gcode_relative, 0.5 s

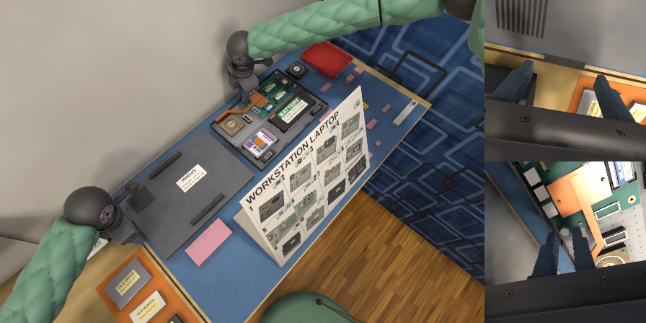R 831 -421 50, 0 0 -100, -98 22 0, 19. L 730 115 67, 0 0 -100, -100 0 0, 80. Base. Camera 401 -7 793, 31 -29 -90, -71 -70 -2

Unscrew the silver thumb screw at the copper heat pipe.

T1 G91 G1 X-0.6 Y0.0 Z-9.8
T2 G91 G1 X0.4 Y0.1 Z-0.3
